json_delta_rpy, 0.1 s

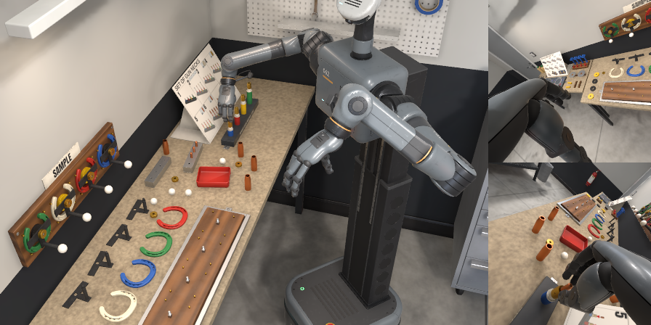R 269 -559 987, 0 -1 -100, 63 78 0, 18, tips 17 29 124, 25 64 125, 6 64 125, -13 40 66. L 471 380 1431, 0 0 -100, -100 0 0, 96, tips 17 13 122, 29 -106 123, 6 -107 125, -18 -107 121. Base. Camera 1051 1258 2318, -33 -71 -63, -90 44 -3

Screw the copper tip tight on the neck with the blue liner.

{"right": {"position": {"x": 0.0, "y": -0.3, "z": 0.0}, "rotation": {"roll": 0.2, "pitch": 0.0, "yaw": 11.4}, "grip": 0.18, "thumb": {"thumb_x": 0.2, "thumb_y": 1.3, "thumb_z": -0.2}, "index": {"index_x": -0.1, "index_y": -1.0, "index_z": 0.0}}}
